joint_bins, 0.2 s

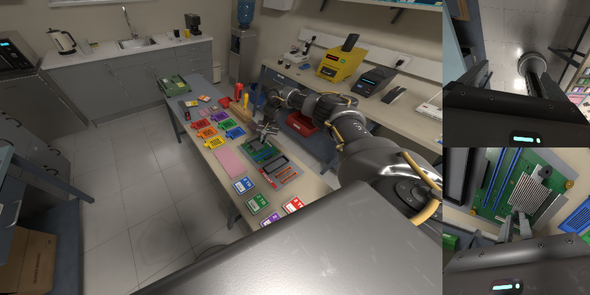R joints 73 46 -86 58 -77 -6 140, 567 -486 69, 0 0 -100, 63 77 0, 15. L joints -30 139 34 102 -73 39 136, 478 416 438, 0 0 -100, 0 -100 0, 110. Torso joints 869. Base. Camera 121 -30 701, 59 -25 -77, -39 -92 0

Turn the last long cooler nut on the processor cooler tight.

121 127 146 124 121 118 202 20 128 128 128 128 128 128 128 255 128 128 128 128
